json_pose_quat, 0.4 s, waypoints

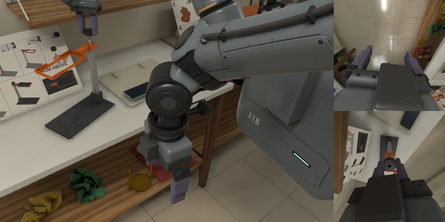R 262 -747 329, -1 -1 -100, -75 66 0, 36. L 315 -58 304, 0 0 -100, 0 -100 0, 94. Base. Camera 511 275 771, -39 -68 -62, -88 47 5
{"right": {"position": [0.262, -0.747, 0.329], "rotation": [0.008, 0.414, -0.910, 0.001], "gripper": 0.036}, "left": {"position": [0.315, -0.058, 0.304], "rotation": [0.000, 1.000, 0.001, 0.000], "gripper": 0.094}, "base": [0.000, 0.000, 0.000]}

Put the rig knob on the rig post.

{"right": {"position": [0.267, -0.741, 0.309], "rotation": [0.007, 0.417, -0.909, 0.002], "gripper": 0.026}}
